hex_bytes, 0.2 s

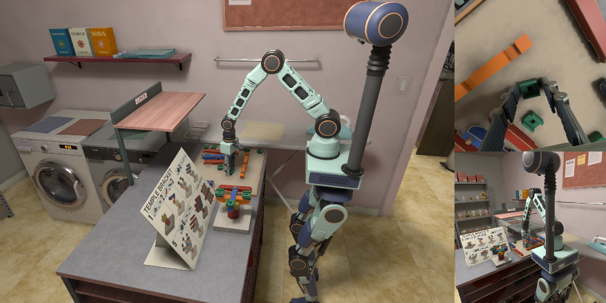R -10 811 1207, 0 100 0, -51 -1 -86, 46. Base. Camera 844, -2 50 87, 100 3 0

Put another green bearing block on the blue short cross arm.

800800800800800800D72800800800
